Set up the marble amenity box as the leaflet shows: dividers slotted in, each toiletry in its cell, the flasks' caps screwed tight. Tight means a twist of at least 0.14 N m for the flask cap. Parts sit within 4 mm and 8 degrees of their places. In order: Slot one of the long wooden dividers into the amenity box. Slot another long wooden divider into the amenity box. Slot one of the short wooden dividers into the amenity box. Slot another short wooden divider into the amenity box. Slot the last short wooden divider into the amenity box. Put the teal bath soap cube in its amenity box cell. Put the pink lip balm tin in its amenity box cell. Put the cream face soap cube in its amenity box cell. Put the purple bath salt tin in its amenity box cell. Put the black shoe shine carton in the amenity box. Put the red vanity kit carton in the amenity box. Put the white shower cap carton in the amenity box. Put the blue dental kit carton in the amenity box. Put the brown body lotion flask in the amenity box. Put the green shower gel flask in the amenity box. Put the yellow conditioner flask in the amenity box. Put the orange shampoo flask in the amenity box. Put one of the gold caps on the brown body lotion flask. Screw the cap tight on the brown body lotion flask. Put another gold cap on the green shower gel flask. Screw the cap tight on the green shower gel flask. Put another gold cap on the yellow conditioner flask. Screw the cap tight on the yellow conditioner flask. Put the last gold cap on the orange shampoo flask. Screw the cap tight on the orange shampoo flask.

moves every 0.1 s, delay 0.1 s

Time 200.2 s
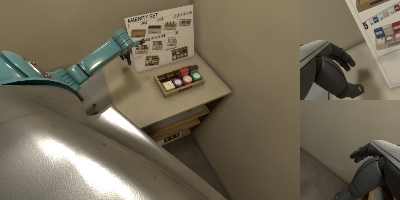C558 R579679204500600500593500537096t515488623i521606624m504606625e507586166 L460621397511599509562500422043t515483625i524424626m507424626e420580318 E540558

L444499508496494505500e477483499
L444499508496494505500
L444500508496495505500
L445500508496495504500
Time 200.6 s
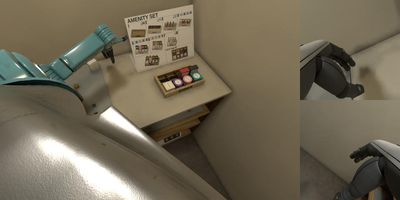C558 R579679204500600500593500537096t515488623i521606624m504606625e507586166 L437621400504600503569500427043t515483625i524424626m507424626e412574318 E540558

L447500508498496503500
L452501507499498502500
L465504504
L479505502
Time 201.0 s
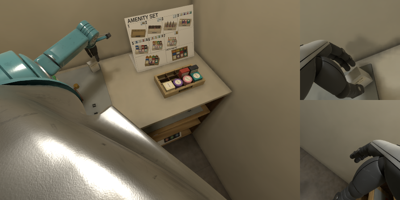C558 R579679204500600500593500537096t515488623i521606624m504606625e507586166 L415621403500600500572499430043t515483625i524424626m507424626e407570316 E540558

L491504501
hold
hold
hold
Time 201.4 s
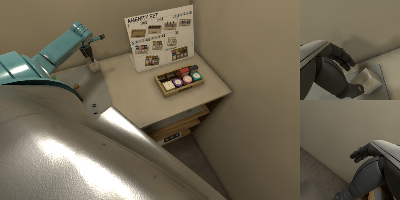C558 R579679204500600500593500537096t515488623i521606624m504606625e507586166 L412622403500600500572500430043t515483625i524424626m507424626e406570316 E540558

L501505500500500501500t500494500i500507500m500506500
L501511500
L501516500t500494500i500507500m500506500
L500517499t500495500i500507500m500506500
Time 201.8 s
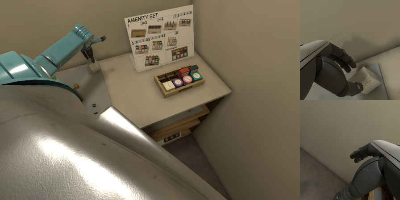C558 R579679204500600500593500537096t515488623i521606624m504606625e507586166 L412626403499600500572500430031t515477625i524431626m507430626e407571316 E540558

L500515499t500495500i500507500m500506500
L500511500t500495499i500508499m500506499
L500506500t500499499i500502499m500506499
Lt501494499i499504499m500502499
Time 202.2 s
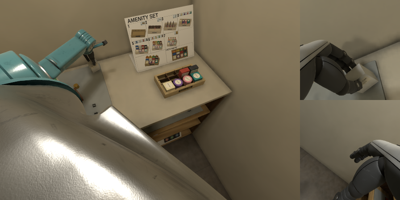C558 R579679204500600500593500537096t515488623i521606624m504606625e507586166 L412630403499600500572501430024t515475625i524437626m507436625e409573316 E540558

Lt501487497i499507498m499504498
Lt502480495i498510497m499506497
Lm499507497
hold
hold
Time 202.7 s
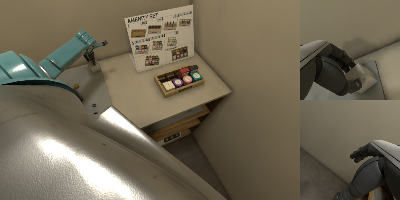C558 R579679204500600500593500537096t515488623i521606624m504606625e507586166 L412631403499600500571501430022t515473624i524437626m506436625e409573316 E540558

Lt503482495
Lt504483495i499509497
hold
hold
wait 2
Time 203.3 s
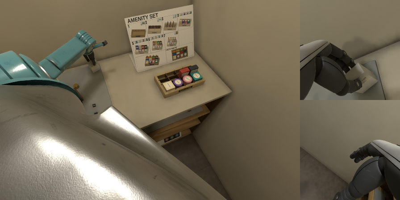C558 R579679204500600500593500537096t515488623i521606624m504606625e507586166 L412631403499600500571501430021t516473624i524436626m506436625e409573316 E540558

L500502500
hold
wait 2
L501495499e497496501
L504487499e495493501
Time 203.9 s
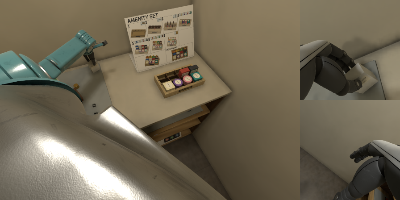C558 R579679204500600500593500537096t515488623i521606624m504606625e507586166 L412630403499600500572500430022t516473624i524436626m506437625e408573316 E540558

L514477498e496493502
L527473495e500496504
L541477492500501500500e506501506
L550485491500502500500e512505508
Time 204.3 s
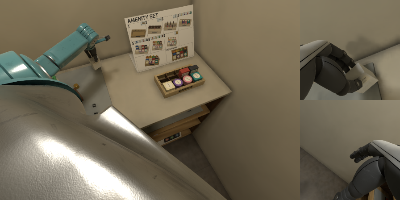C558 R579679204500600500593500537096t515488623i521606624m504606625e507586166 L422621401499600500571501430022t516473624i524436626m506437625e408571317 E540558

L555492490500504500500
L556496490500506500500
L556497490499507500500
L556498490499507500500
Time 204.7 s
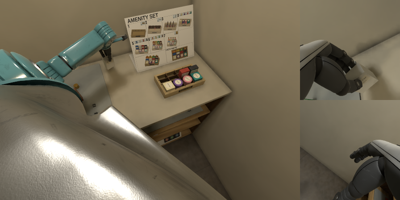C558 R579679204500600500593500537096t515488623i521606624m504606625e507586166 L445618397499600500566501425022t516473624i524436626m506437625e416575321 E540558

L556498490500507499500
L556498490500507499500
L556497490500507500500
L557497490499508500500
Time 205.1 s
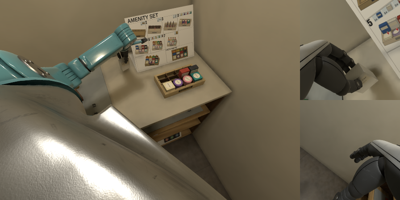C558 R579679204500600500593500537096t515488623i521606624m504606625e507586166 L469617393499600501558501418022t516473624i524436626m506437625e429581324 E540558

L557498489499508499500e535506509
L556498489500507499500e536504508
L555498490500507499500
L556497490500507499500
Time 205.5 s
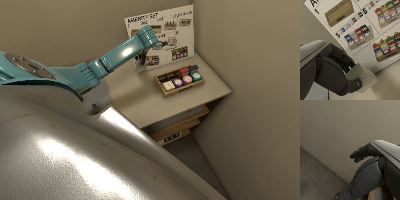C558 R579679204500600500593500537096t515488623i521606624m504606625e507586166 L492616389499600500549500413022t516473624i524436626m506437625e445583327 E540558

L556497490500507500500
L556498489500507500500
L556499489500506499500
L556500490500505499500
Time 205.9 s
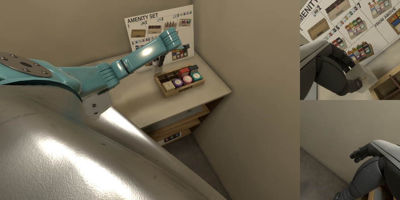C558 R579679204500600500593500537096t515488623i521606624m504606625e507586166 L516615385500600500540500409022t517473624i524436626m506437625e463583328 E540558

L551505491
L544511492500502500500
L528515495
L513515497
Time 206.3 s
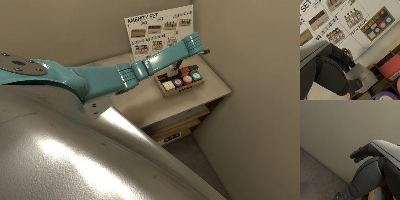C558 R579679204500600500593500537096t515488623i521606624m504606625e507586166 L534619382499600500537500407022t517473624i524436626m506437625e478580326 E540558

L503510499
hold
hold
hold
hold
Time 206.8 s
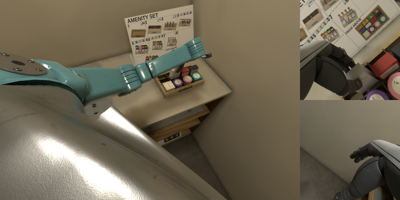C558 R579679204500600500593500537096t515488623i521606624m504606625e507586166 L535621381500600500537500407022t517473624i524436626m506437625e479581325 E540558

L499500499499501499500
L500501498499503499500
L500503499e495500502
L500504499
L500505500
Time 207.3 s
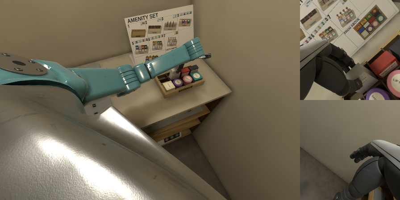C558 R579679204500600500593500537096t515488623i521606624m504606625e507586166 L535622381501600499535499406022t517473624i524436626m506437625e477581325 E540558

L500505500
L500505500
L500505500
L500506500
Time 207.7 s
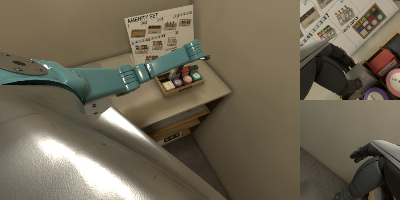C558 R579679204500600500593500537096t515488623i521606624m504606625e507586166 L535624381501600499535499406022t517473624i524436626m506437625e477582325 E540558

L500506500
L500506500
L500505500
L500505500
